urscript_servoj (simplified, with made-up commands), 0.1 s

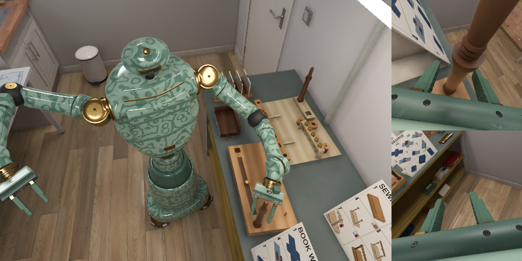R joints 64 126 -58 115 -43 49 -64, 364 -495 393, 77 36 -53, 42 -91 0, 46. L joints 48 38 -35 83 -120 64 -49, 626 210 152, 53 -60 -60, -75 -66 0, 59. Torso joints 376. Base. Camera 878 -128 1173, -58 22 -79, 40 92 -4
right: servoj([1.1122, 2.2032, -1.0050, 2.0015, -0.7438, 0.8594, -1.1177])
right: rq_move(147)
left: servoj([0.8329, 0.6670, -0.6150, 1.4424, -2.1030, 1.1216, -0.8588])
left: rq_move(118)
set_torso([0.376])
set_base([0.000, 0.000, 0.0000])

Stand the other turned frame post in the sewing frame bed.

right: servoj([1.1129, 2.2045, -1.0055, 2.0033, -0.7436, 0.8587, -1.1174])
left: servoj([0.8281, 0.6901, -0.6072, 1.4669, -2.0945, 1.1318, -0.8538])
set_base([0.000, 0.000, -0.0004])
